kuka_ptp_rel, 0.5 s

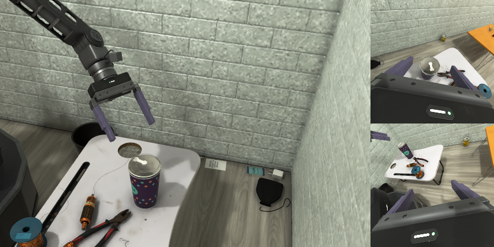R joints -1 9 -9 127 46 48 72, 441 -70 466, 16 76 -63, 93 -33 -16, 110. L joints 73 -13 2 129 68 43 62, 357 540 490, 77 10 -63, 12 -99 -1, 110. Torso joints 18. Camera 1058 241 1073, -67 45 -60, 53 85 4

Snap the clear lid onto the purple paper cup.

END
